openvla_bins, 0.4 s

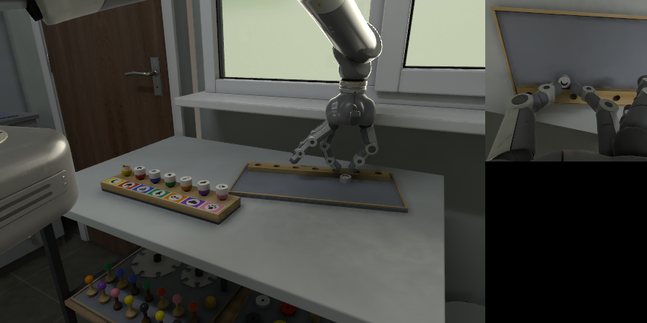R 257 5 813, 2 94 35, -97 -7 25, 15, tips 0 -20 176, 30 124 157, 0 18 178, -30 124 157. Base. Camera 351, -2 -94 -35

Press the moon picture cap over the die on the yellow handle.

130 132 130 128 128 128 27 128 128 128 128 128 128 128 128 128 128 128 128 128 128 128
